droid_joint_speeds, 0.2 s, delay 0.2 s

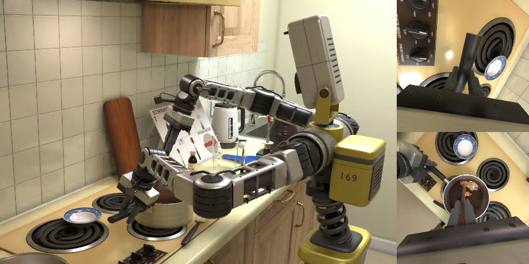R joints 106 -19 -80 49 -89 85 9, 472 202 256, 23 26 -94, 87 -49 7, 9. L joints 67 80 -68 109 -108 70 124, 466 401 93, 42 4 -91, 91 5 42, 23. Torso joints 466. Base. Camera -375 1341 673, 52 -81 -25, -83 -55 4

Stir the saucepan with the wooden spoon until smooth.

[0.13, -0.14, -0.40, -0.42, 0.36, -0.19, -0.28, 1.00, -0.01, -0.01, -0.01, -0.01, -0.01, -0.01, 0.00, 0.84, 0.004, 0.000, 0.000, 0.00]
